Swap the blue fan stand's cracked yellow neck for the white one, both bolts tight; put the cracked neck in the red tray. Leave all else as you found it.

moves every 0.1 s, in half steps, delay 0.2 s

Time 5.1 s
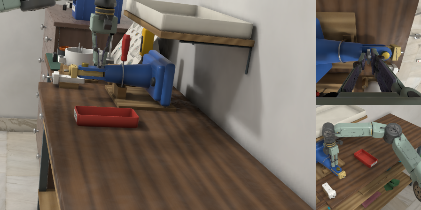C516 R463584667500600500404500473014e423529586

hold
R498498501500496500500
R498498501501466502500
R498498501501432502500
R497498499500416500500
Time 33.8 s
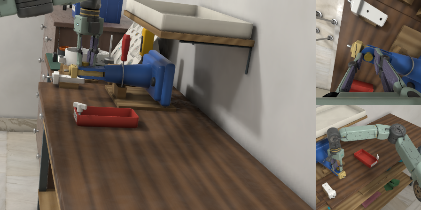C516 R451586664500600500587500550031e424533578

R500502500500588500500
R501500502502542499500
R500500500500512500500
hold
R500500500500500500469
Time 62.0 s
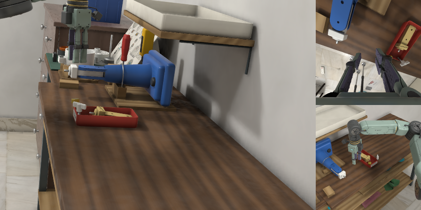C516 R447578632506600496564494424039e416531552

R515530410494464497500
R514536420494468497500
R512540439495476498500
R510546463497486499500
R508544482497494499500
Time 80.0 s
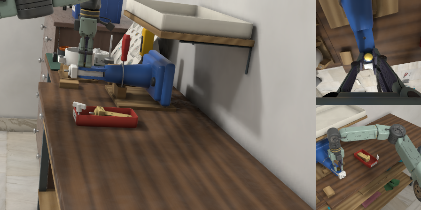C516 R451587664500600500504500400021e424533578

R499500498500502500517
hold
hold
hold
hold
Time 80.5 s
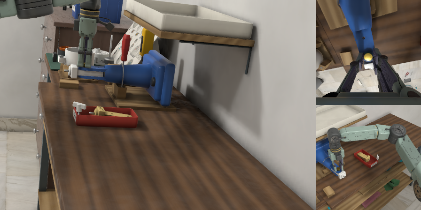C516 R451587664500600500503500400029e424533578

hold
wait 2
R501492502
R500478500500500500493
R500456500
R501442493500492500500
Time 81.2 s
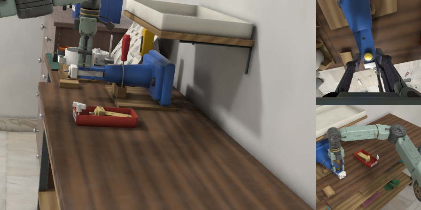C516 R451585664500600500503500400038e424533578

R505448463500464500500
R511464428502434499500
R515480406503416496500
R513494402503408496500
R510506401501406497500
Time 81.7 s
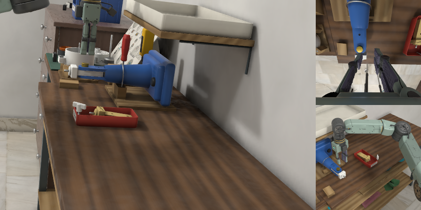C516 R453574654501600501535501406031e422529572

R510512401501408497500
R509516402500410496500e467516418
R507518403500410496500e462512421
R509516402500408496500e458514423
R510516404500410496500e458512430
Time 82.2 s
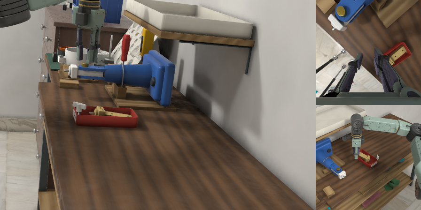C516 R456576627503600504593499464031e416536548

R507518403499410494500e454516432
R507518403498410492500e457532437
R508518400498406492500e454532441
R508518405499410494500e447512444
R506524415499418494500e451514451
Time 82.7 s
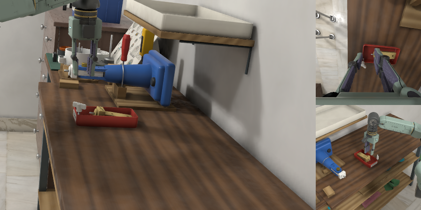C516 R458581601504600507589493545031e404541529

R506532431497432495500
R505542459498458496500
R505546484499482498500
R502536499499494498500
R501524502
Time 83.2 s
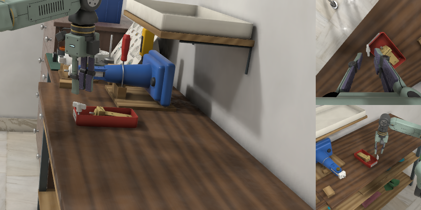C516 R459589583504600509549490587031e393548517

R501512502
hold
hold
hold
R498502501497498499500
R499508503497494499500
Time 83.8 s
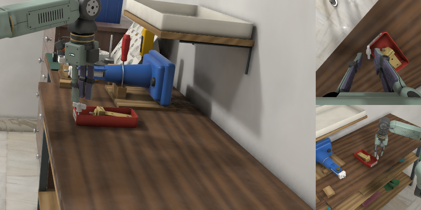C516 R460594584505600508548490587031e393551517

R499516503497492499500
R497520504497490499500
R497522504
R502520504
R503516501
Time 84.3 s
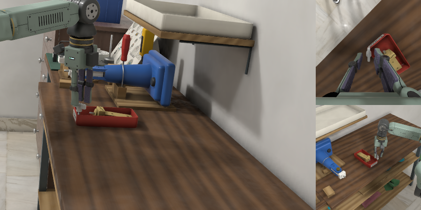C516 R459597584505600506542492590031e394552517

R500510500
R500504500
hold
R500500500500500500469
hold
hold
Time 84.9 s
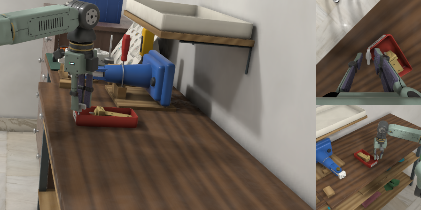C516 R460600584505600506542492590031e394553517

hold
hold
hold
hold
hold
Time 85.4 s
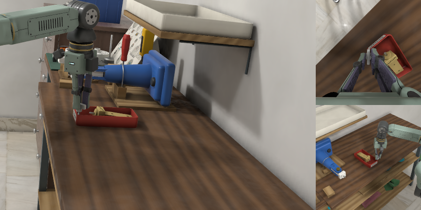C516 R459600584505600506542492590014e394553517

hold
hold
R501492502
R501482502
R501460502
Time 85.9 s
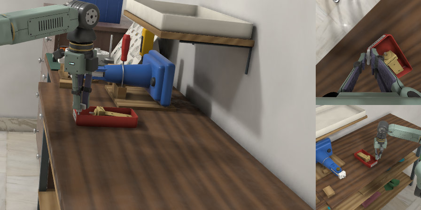C516 R459600584505600506542492590013e394553517

R501436502
R500414504500498500500
R500404513499492498500e505434518
R501422545497478499500e519428535
R502448579496462500500e540446553
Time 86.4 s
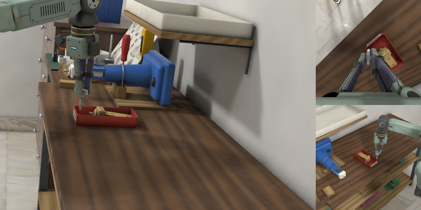C516 R460587585505600506541492591013e395546519

R504470600496452500500
R506480604496448500500
R504482609497446499500
R504484609496448497500
R506484608496446497500
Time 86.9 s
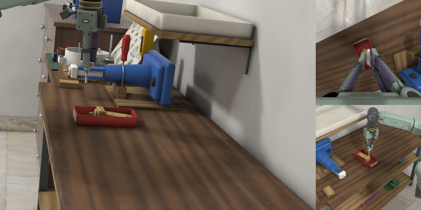C516 R460573605503600504508495600013e405534533

R505484606497446499500
R505482606498448501500
R505482606497448499500
R503486607497448499500
R503490607497446499500
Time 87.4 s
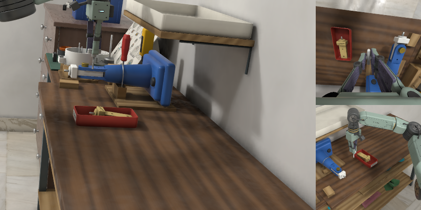C516 R462568637501600502455499590013e420532562

R505496606498446501500
R505506602498450501500
R504522571500466500500
R504532537499482498500
R503528510
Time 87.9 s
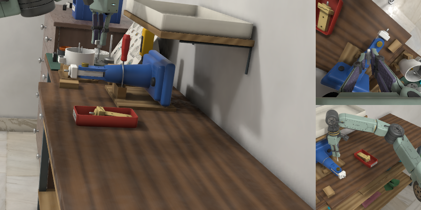C516 R463567665499600500419500559013e424532588

R502520504502498499500
hold
R499502498
hold
hold
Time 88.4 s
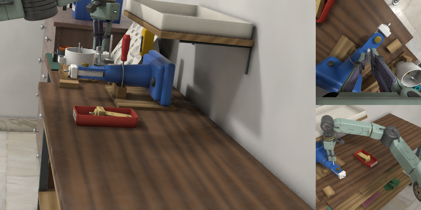C516 R463573667500600500417500555013e425535589

R500502500
R500504500
R500508500
R500510500
R500510500
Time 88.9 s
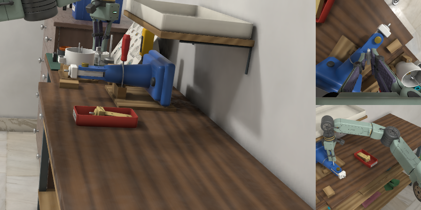C516 R463573667500600500417500555013e425535588

R500510500
R500508500
R500506500
hold
hold
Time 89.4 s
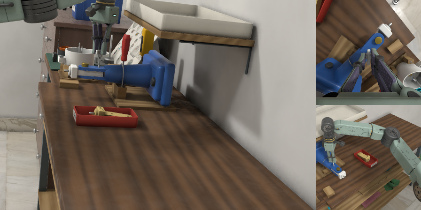C516 R463576667500600500417500555013e425536588

hold
R500502500
R500504500
R499510498
R499512498
R500510500
R500506500
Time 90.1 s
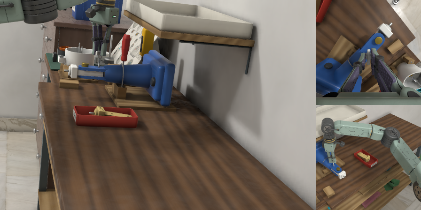C516 R463577667500600500417500555013e425537587

R498504501
hold
hold
R500506500
R500512500
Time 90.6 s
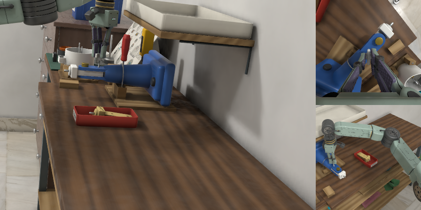C516 R463578667501600500417500555013e426538587

R500520500
R500524500
R500520500
R498514501500508500500
R498506501500544500500
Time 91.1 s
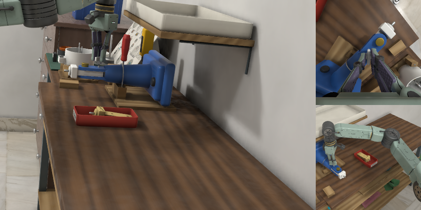C516 R463582667500600500417500555013e426539587

R498502501500586500500
R498502501500606500500
R498502501500610500500
R498502501501612502500
R498502501501612502500
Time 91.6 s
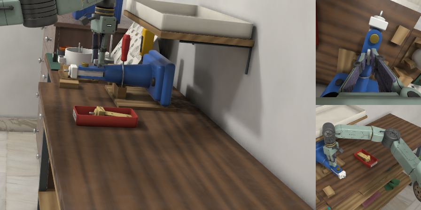C516 R463584667500600500455500589013e426539586

R498502501500610500500
R498502501500608500500
R498502501500608500500
R500502500500610500500
R500502500501610502500
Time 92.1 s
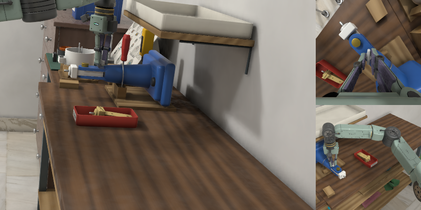C516 R463584667500600500553500585013e425536586

R500502500500610500500
R500502500500610500500
R499502498500608500500
R499502498500610500500
R499502498500612500500
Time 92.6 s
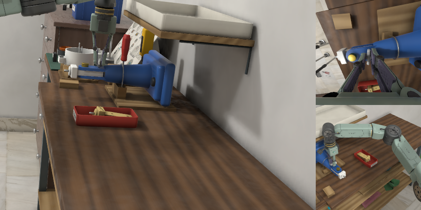C516 R463584667500600500600500500013e424532586

R499502498498610501500
R499502498498610501500
R497502499500610500500e498494501
R497502499500612500500e501502497
R497502499501612502500
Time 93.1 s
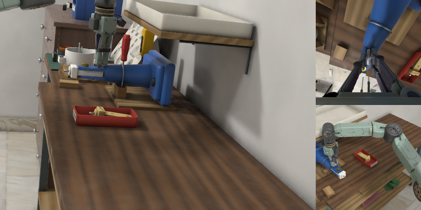C516 R463584667500600500553500415013e423528587

R497502499501602502500
R497502499499566503500
R497502499498524501500
hold
hold
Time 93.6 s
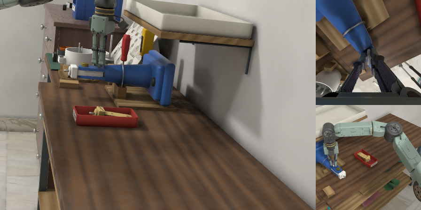C516 R463584667500600500468500405013e422526587

R497502499501498502531
hold
hold
hold
hold
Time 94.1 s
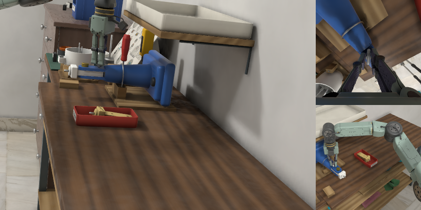C516 R463584667500600501466501406017e422526586

hold
hold
hold
R503500496
R514498476
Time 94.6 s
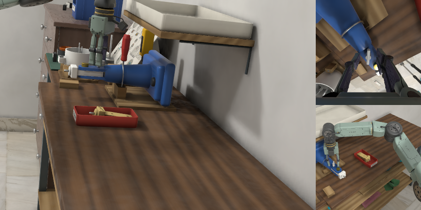C516 R463584667500600500466500406044e422526586

R524498455
R512500446e501510456
R490500451e501516447
R467500468e499508455
R451498490e495494473
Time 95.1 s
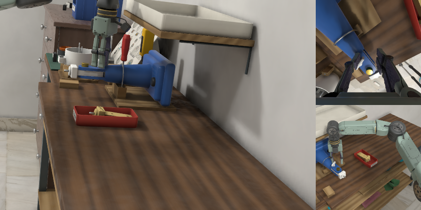C516 R465584658500600501466500406044e422527580

R451500515e496492497
R461500533498500501500e501496520
R483500545
R511500546
R535500531
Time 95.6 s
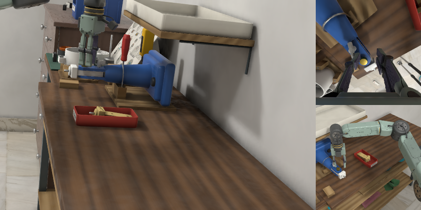C516 R455584660500600500466500406044e421527575

R548500508
R551500484
R540500465
R516500453
R487500455
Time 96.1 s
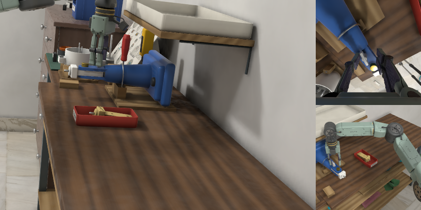C516 R465584663499600500466499406044e423529584

R463500470
R450500491
R453498518
R464498538
R487500548
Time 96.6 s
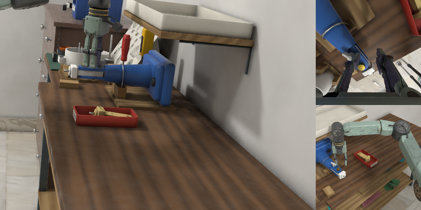C516 R458584656500600500466500406044e421527574

R515500544
R536500528
R548500506
R549500481
R539500463
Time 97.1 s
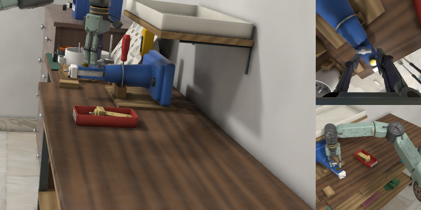C516 R461584665499600500466499406044e423528584

R511500453
R484500454
R462500473
R450500495
R452498521
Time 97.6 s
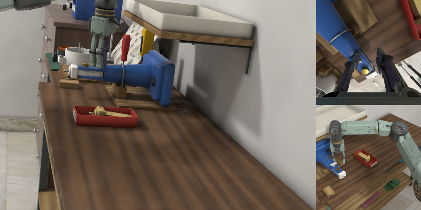C516 R463584656500600500466500406044e422528577

R465498537
R489500547
R517502545
R539500527
R549500503
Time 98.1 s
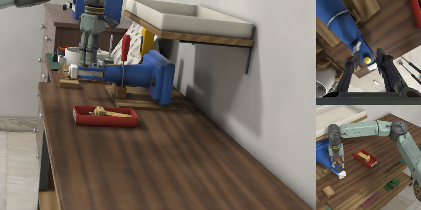C516 R456583663500600500466500406044e421526578

R547500477
R533500469
R506500499
R481500537
R478502539
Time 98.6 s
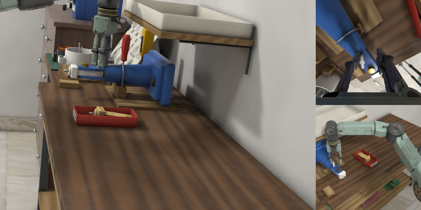C516 R466584661499600500466500406044e423528583

hold
hold
R500500500500500500460
R501500502500500500460
R500500500500500500460
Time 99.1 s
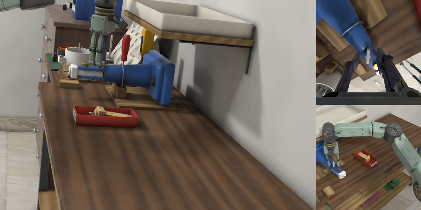C516 R463584667500600500466500406044e423528586

R499500498500500500463
hold
hold
hold
hold
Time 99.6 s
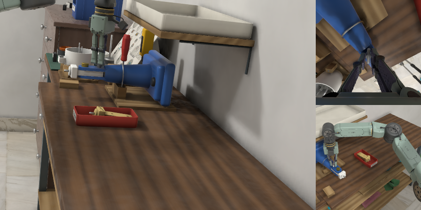C516 R463584667500600500466500406014e423528586

hold
hold
hold
hold
R499498498500540500500
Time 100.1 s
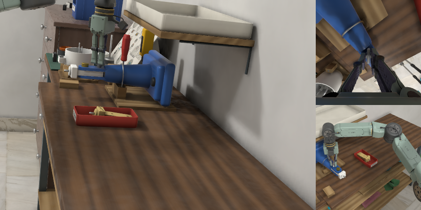C516 R463584667500600500466500406013e423528586

R499498498500580500500
R499500498500598500500e498494501
R499498498500600500500e503508496
R499498498500600500500
R499500498500600500500
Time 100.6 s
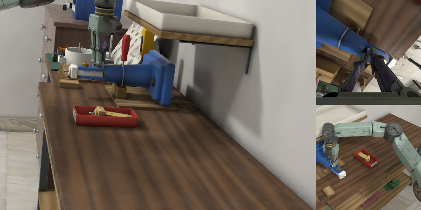C516 R463584667500600500422500437013e422527587

R498500496498600501500
R498498496498594501500
R498498496498560501500
hold
hold
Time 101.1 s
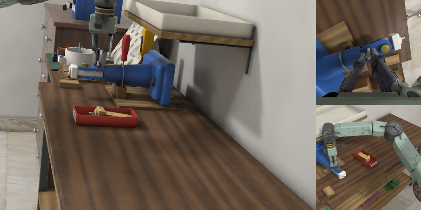C516 R463584667501600500402501520013e421524587

hold
R496498497500502500534
hold
R496498497499500503500
R500500500
hold
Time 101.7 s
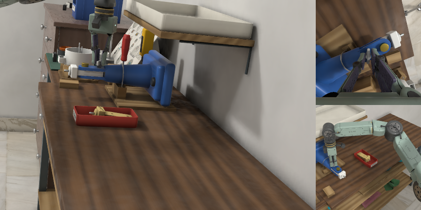C516 R463584667501600500402501522018e421524587

hold
hold
hold
R500500500500476500500
R500496500500432500500
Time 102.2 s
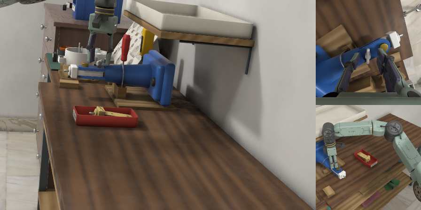C516 R463584667500600500402500522047e421524587

R500494500500402500500
R500496500500392500500
R500498500500390500500
R500500500500392500500
R500500500500388500500
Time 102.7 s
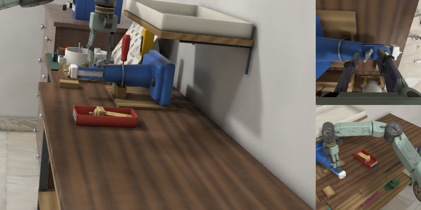C516 R463583667500600500408500460047e422527587

R500500500500388500500
R500500500500390500500
R500500500500390500500
R500502500500392500500
R500502500500390500500
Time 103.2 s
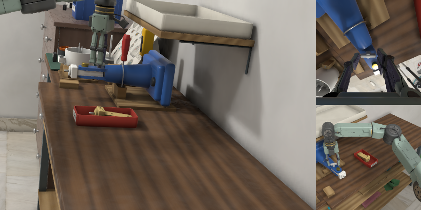C516 R463583667500600500486500401047e424531586

R500502500500390500500
R500504500500392500500
R500504500500414500460
R500504500500456500460
R500502500500490500460
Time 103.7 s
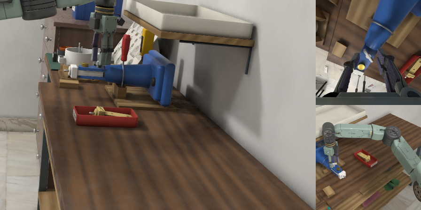C516 R463583667500600500576500435047e425535586

R500500500500500500460
hold
hold
hold
hold
